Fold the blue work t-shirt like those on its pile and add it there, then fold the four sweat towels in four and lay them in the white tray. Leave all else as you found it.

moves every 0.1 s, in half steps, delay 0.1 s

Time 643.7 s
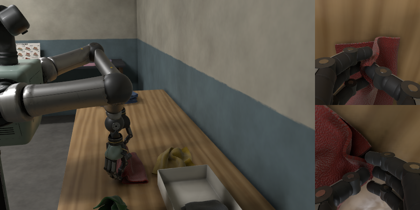C517 R462661524503600501434503425002t500494642i523506644m500513646r477505644e472554461 L461649576507600501597493521002t500506643i523497644m500486648r477497645e419547631

R530464502500506500500 L522486505
R533466503500506500500 L522486507
R537466502502506499500m500490497 L520486506499500503500
R537468502500506500500 L523486506
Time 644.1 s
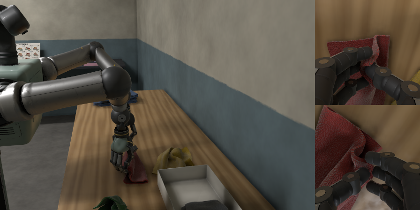C517 R469653525503600501430503428002t500494642i523506644m500513646r477504644e472549459 L466646578506600501598494521002t500505643i523497644m500486648r477497645e420545630

R539472501500506500500t500508497i500498500 L525488505
R540474503500506500500 L523488506501500502500
R540476503500506500500 L522488505
R541478504500506500500i500497499m500489497r500499500 L525490505499500503500
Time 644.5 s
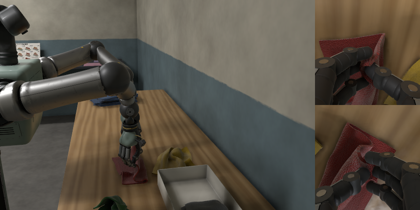C517 R478647526503600501427503432002t500494642i523506645m500513647r477504644e471546458 L471643579504600501598496521002t500505643i523497644m500486648r477497645e421544628

R542480506500508500500t500508496 L525492505
R545482507500506500500t500509496 L525492505
R545484507499506503500i500497499r500499500 L523492506501500502500
R544486505499506503500m500489496r500499500 L523492506499500503500
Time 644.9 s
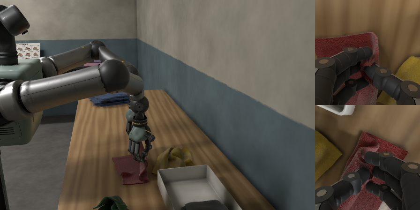C517 R488642527502600501424502435001t500494643i523505645m500513647r477503644e471544459 L477642580502600500598498521002t500505643i523497644m500486648r477497645e423543626

R539490506499506503500e497494521 L522494505e509492485
R532494505500506500500i500497499m500488496r500499500 L518496502
R522494505500504500500 L511496502500500500500m500514495
R516496502500502500500t500510495 L507498503
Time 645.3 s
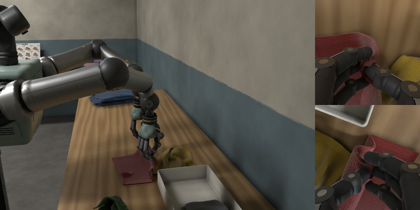C517 R496640529501600501421501439001t500494643i523505644m500513648r477502644e470543463 L482640581501600500598499521002t500505643i523497644m500486648r477497645e425542623

Ri500497499r500499500 Li500502499
R502500499 L499500498
hold
hold
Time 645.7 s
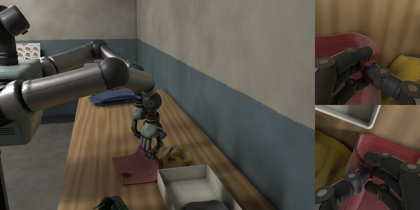C517 R498640529500600501421501439001t500494643i523504645m500513648r477501644e470543464 L482640582500600499598500521002t500505643i523497644m500486648r477497645e426542622

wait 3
R493502497 L494500494
R488506493502500499500 L490502488
R483510489502498496500 L484504482501500497500
R480512487502498496500 L480508477502500496500
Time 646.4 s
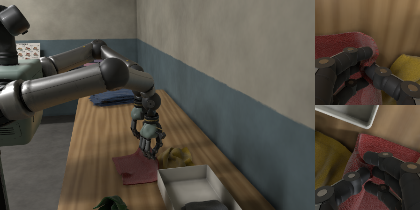C517 R497640528501600501421501439001t500494643i523504645m500513648r477501644e470543463 L481640581501600499598500521002t500505643i523497644m500486648r477497645e426542622

R474516486504498495500 L475512476502500496500
R470520484505496492500 L469514475501500494500
R470522484505496492500i500497499 L466516474501500494500
R470522486504496495500 L468516476501500494500
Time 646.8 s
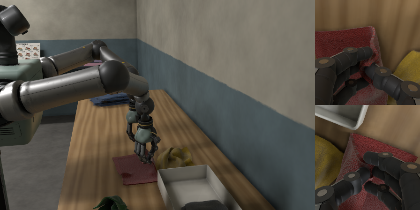C517 R492644525505600503422506437001t500494643i523504645m500513648r477501644e471545457 L477643576504600501598496521002t500505643i523497644m500486648r477498645e425543623

R469522489504496495500 L469520482500500493500
R468522492504496495500 L468522487502500492500
R465524494504496495500m500487495 L465526490502500492500
R465526494506498494500 L464528492502500492500
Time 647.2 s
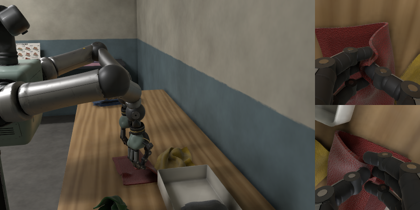C517 R486649523509599507424511435001t500495643i523504645m500513648r477501644e472547452 L470647572509600502597491521002t500505643i523497644m500486648r477498645e425545625

R468526495506498494500 L466530496502500492500
R471526495504496495500 L466530496502500492500e497512507
R472528494506496494500 L468532495502500492500
R474530493506496494500 L470532494501500490500
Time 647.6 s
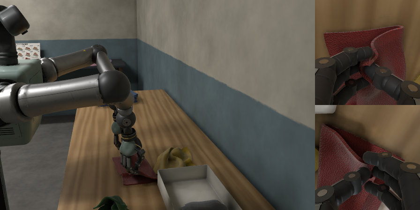C517 R479655522513599510427516434001t500495643i523504645m500513648r477501644e472550449 L463654571515599504596484521002t500506643i523497644m500486648r477498644e424549627

R480526494506496494500e502512492 L475528495502500492500
R483522496504496495500 L481524496503500493500
R488518496505498497500 L486518497501500494500
R491514497503498498500 L489514498
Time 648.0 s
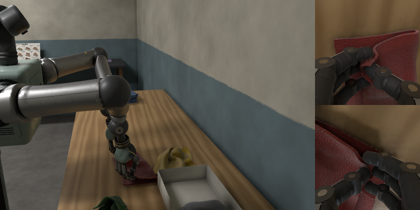C517 R475660521517597514429522433001t500495643i523504645m500513648r477501644e473554448 L458660570522598505595478521002t500506643i523497644m500486648r477498644e424553627

R494506499 L493508497501500497500
hold
hold
R499500498
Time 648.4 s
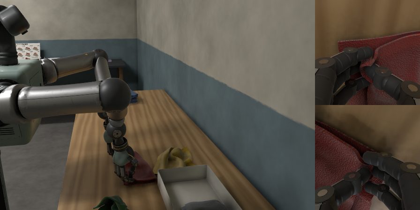C517 R474662521518597516430524432001t500495643i523504644m500513648r477501644e473555447 L457662569523597505595476521002t500506643i523497644m500486648r477498644e425554627

Lt500490495
R496500498t500505498i500501500m500491497r500503501 L496500500t500495497i500499500m500510496r500498500
R492500498t500499500i500504501m500494498r500506502 L493500500t500501500i500495502m500507497r500495501
R489498498t500491502i500509502m500500499r500512503 L492498498t500509502i500490503m500501499r500489502
R489498498t500493502i500506502m500497499r500507502 L491498497t500506502i500493502m500503498r500493502
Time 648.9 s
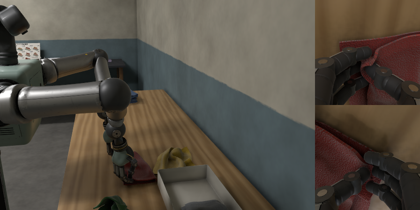C517 R473662521518597516430524432002t500494643i523506645m500513648r477505645e473555447 L456662569524597505595476521003t500507643i523495645m500486648r477495645e425554627

R491498497t500490502i500507501m500501499r500507501 L488498496t500509502i500493501m500500498r500493501
R491498497t500495501i500502500m500500499r500503500 L488498496i500497500m500500499r500497500
R490496499t500495500i500505500m500504499r500505500 L489496498t500507501i500495500m500496500r500495500
R490494499t500499500i500502500m500502500r500502500 L492494498t500502500i500498500m500498500r500498500
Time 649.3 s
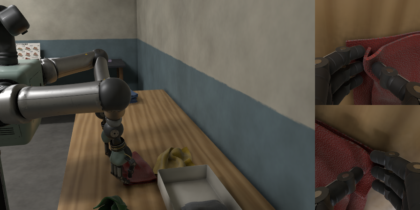C517 R471662520518597516430524432010t500485645i523513646m500512646r477512646e473555447 L454661569524597505595476521011t500516645i523487646m500487646r477487646e425554627

R489492498t500496500i500505500m500505500r500505500 L492492498t500503499i500495500m500495500r500495500
R489490498t500498500i500502500m500502500r500502500 L489490498t500501499i500498500m500498500r500498500
R491482497t500495500i500505500m500505500r500505500 L489482498t500504500i500495500m500495500r500495500
R492472498t500498500i500501500m500502500r500502500 L491472497t500502500i500498500m500498500r500498500
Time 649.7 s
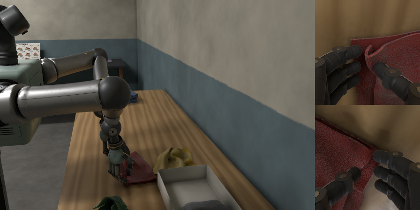C517 R469660520518597516430524432017t500482645i523517646m500516646r477516646e473554447 L452659569524597505595476521017t500519645i523483646m500483646r477483646e424553627

R494460499t500495500i500504500m500505500r500505500 L493462497t500505500i500495500m500495500r500495500
R497454499t500498500i500502500m500502500r500502500 L498456501t500502500i500498500m500498500r500498500e488464503
R495464503497494499500t500495500i500505500m500505500r500505500 L497466509499502503500t500505500i500495500m500495500r500495500
R493476512496486500500t500493500i500507500m500507500r500507500 L494478520t500507500i500493500m500493500r500493500
